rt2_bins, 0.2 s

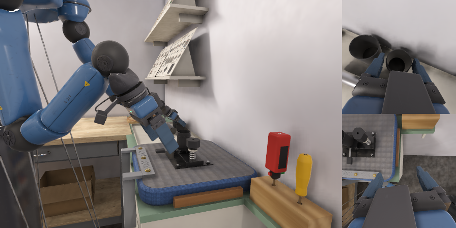R 483 -265 220, 47 23 -85, 44 -90 0, 94. L 602 643 58, 67 36 -64, 48 -88 0, 78. Base. Camera 491 -733 368, 3 98 -17, 100 -3 1

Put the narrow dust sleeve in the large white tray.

0 128 128 128 128 128 128 0 119 122 151 128 128 128 16 128 128 128
